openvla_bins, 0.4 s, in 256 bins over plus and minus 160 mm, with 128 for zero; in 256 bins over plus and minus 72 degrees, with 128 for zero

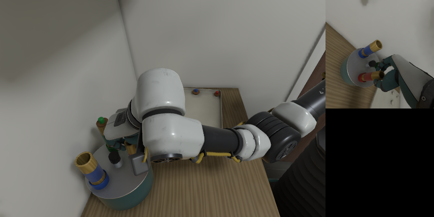R -85 96 429, 12 56 82, -98 -5 18, 23, tips 16 28 124, 24 66 125, 6 66 125, -10 43 56, -22 42 51. Base. Camera 1325, -9 -74 -67

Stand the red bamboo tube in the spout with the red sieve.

128 127 127 128 128 128 64 127 118 130 129 134 129 128 135 130 128 128 128 128 128 128 128 128 128
